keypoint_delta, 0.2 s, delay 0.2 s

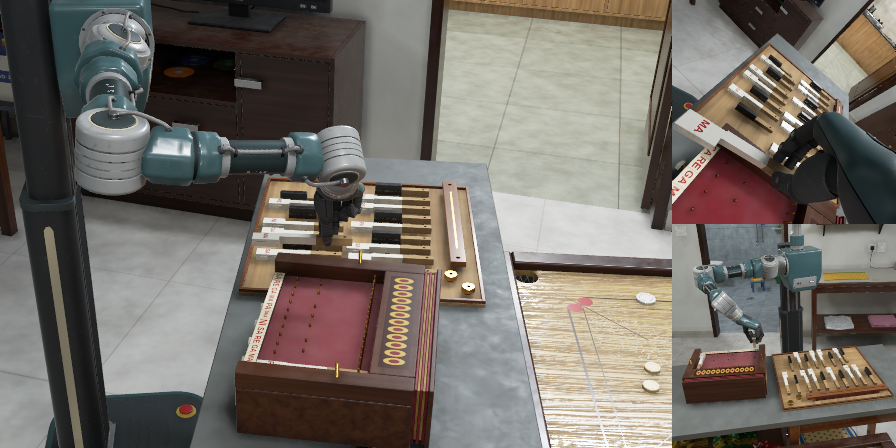R 4 772 1343, -2 100 2, 4 -2 100, 7, tips 14 39 125, 22 61 126, 4 62 126, -10 41 66, -21 39 60. Base. Camera 960, 1 49 87, 100 -2 0

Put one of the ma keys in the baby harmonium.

R512500400496500509498500494t501516494i499490497m500495498r500500500l500501500 B500500500
